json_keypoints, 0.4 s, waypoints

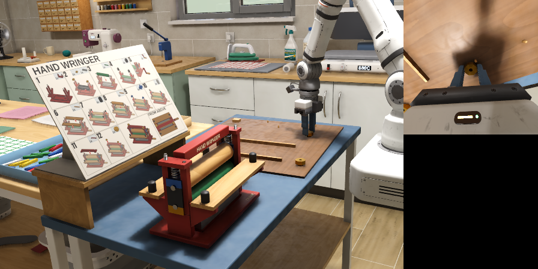R 434 -205 32, 0 0 -100, -22 -98 0, 31. Base. Camera -148 1259 528, 56 -77 -30, -82 -57 -6
{"arm": {"points": [433.4, -205.3, 152.4, 439.1, -180.6, 32.4, 427.9, -230.2, 32.5]}, "base": [0.0, 0.0, 0.000]}

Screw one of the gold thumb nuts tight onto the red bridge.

{"arm": {"points": [433.3, -205.3, 177.4, 438.4, -183.8, 57.4, 428.6, -227.0, 57.5]}, "base": [0.2, 0.0, 0.001]}
